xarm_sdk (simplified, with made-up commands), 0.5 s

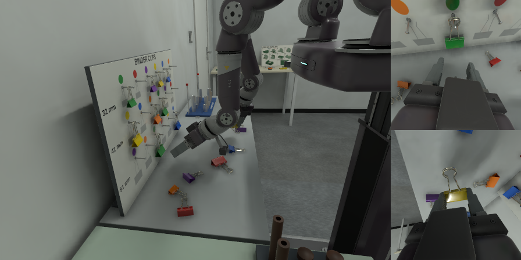R 335 -226 67, 34 -28 -90, 88 44 19, 50. L 511 17 62, 77 -11 -63, -24 -96 -14, 57. Base. Camera 310 678 425, 19 -90 -39, -98 -19 -5
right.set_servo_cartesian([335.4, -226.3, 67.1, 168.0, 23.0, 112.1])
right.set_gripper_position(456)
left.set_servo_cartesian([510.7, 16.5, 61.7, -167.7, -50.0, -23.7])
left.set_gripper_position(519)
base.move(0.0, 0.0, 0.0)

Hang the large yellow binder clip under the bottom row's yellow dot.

right.set_servo_cartesian([397.1, -200.5, 65.0, 147.7, 0.5, 76.2])
right.set_gripper_position(365)
left.set_servo_cartesian([490.4, 41.6, 60.9, -161.2, -26.6, -65.3])
